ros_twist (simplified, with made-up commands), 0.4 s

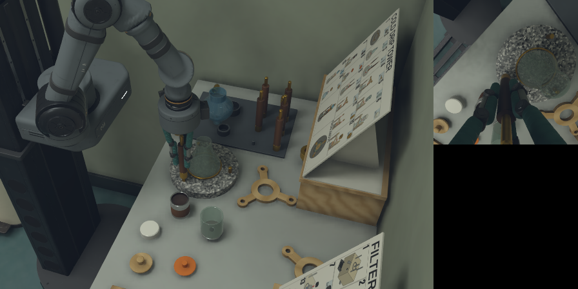R 369 -7 871, 0 0 -100, 0 100 0, 21. Camera 726 -842 1852, -21 67 -72, 95 30 0

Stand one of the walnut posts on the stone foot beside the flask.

twist: {linear: {x: 0.000, y: 0.000, z: -0.023}, angular: {x: 0.00, y: 0.00, z: 0.00}}
gripper: {position: 0.013}
